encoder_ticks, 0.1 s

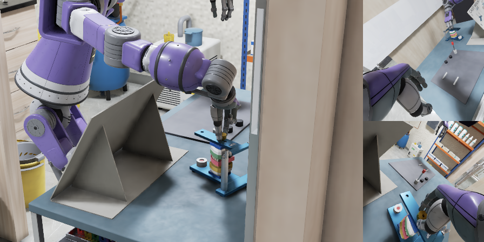R joints 102 53 -86 36 126 -91 -102, 523 -432 138, 0 0 -100, 12 99 0, 18, tips 15 31 123, 24 63 124, 6 64 125, -10 40 62. L joints 82 72 -38 113 96 -79 -7, 448 266 292, 0 0 -100, -71 71 0, 39, tips 15 -20 124, 24 -73 125, 7 -74 126, -10 -41 66. Torso joints 468. Base. Camera 647 -1857 798, -15 90 -40, 99 16 0
3214,2653,1067,2460,3478,1014,887,18,15,31,123,24,63,124,6,64,125,-10,40,62,2983,2871,1621,3338,3143,1151,1969,39,15,-20,124,24,-73,125,7,-74,126,-10,-41,66,468,0,0,2048

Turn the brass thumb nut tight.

3201,2792,1055,2708,3480,1243,1174,3,17,56,113,22,51,120,5,49,119,-10,40,59,2983,2869,1620,3337,3141,1150,1969,39,15,-20,124,24,-74,125,6,-74,126,-10,-41,66,468,0,0,2048
